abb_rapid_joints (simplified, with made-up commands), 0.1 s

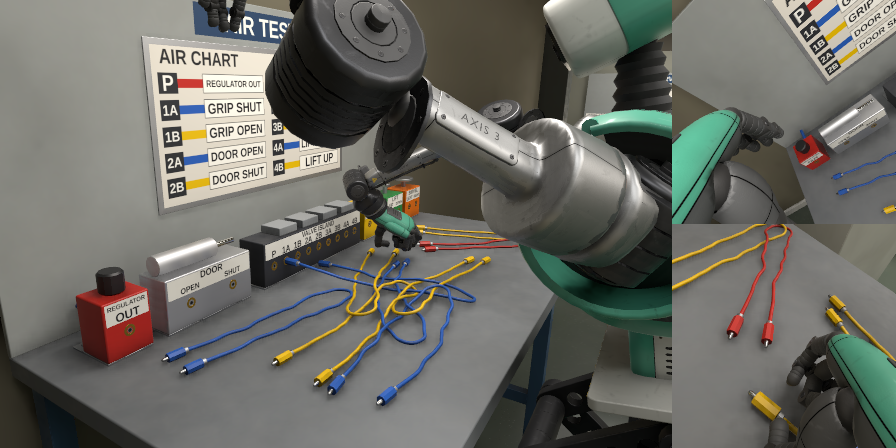R joints 112 28 -126 69 -85 105 12, 556 -316 23, 20 -32 -92, -86 -51 -1, 20, tips 16 23 106, 17 71 107, 6 44 74, -10 40 66, -21 39 60. L joints 133 45 -61 85 84 -115 37, 470 239 487, 0 0 -100, -100 0 0, 96, tips 15 12 123, 21 -106 124, 4 -106 125, -13 -107 122, -28 -104 102. Torso joints 195. Base. Camera 39 727 404, 54 -80 -27, -83 -56 0
T_ROB_R: MoveAbsJ [111.5,27.6,-125.6,69.1,-84.9,104.6,12.1], v10, fine, tool0;
T_ROB_R: g_MoveTo 19.9;
T_ROB_R: Set_thumb [16.3,22.6,106.0];
T_ROB_R: Set_index [16.8,71.0,107.3];
T_ROB_R: Set_middle [6.5,43.9,74.2];
T_ROB_R: Set_ring [-9.8,40.1,66.1];
T_ROB_R: Set_little [-21.4,38.7,59.6];
T_ROB_L: MoveAbsJ [132.8,45.4,-60.8,84.9,83.9,-115.4,37.3], v10, fine, tool0;
T_ROB_L: g_MoveTo 96.0;
T_ROB_L: Set_thumb [15.0,12.0,123.1];
T_ROB_L: Set_index [21.1,-105.7,124.2];
T_ROB_L: Set_middle [4.0,-106.2,125.3];
T_ROB_L: Set_ring [-12.6,-106.9,121.5];
T_ROB_L: Set_little [-28.1,-104.4,102.2];
Set_torso [195.2];
Set_base [0.0,0.0,0.0];

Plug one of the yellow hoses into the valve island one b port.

T_ROB_R: MoveAbsJ [108.9,26.8,-126.1,66.1,-86.1,102.4,10.9], v150, fine, tool0;
T_ROB_R: g_MoveTo 20.1;
T_ROB_R: Set_thumb [16.2,22.3,105.7];
T_ROB_R: Set_index [16.2,71.8,107.3];
T_ROB_R: Set_middle [6.5,44.0,74.3];
T_ROB_R: Set_ring [-9.9,40.7,65.5];
T_ROB_R: Set_little [-20.9,38.8,59.0];
Set_base [0.1,0.0,0.0];
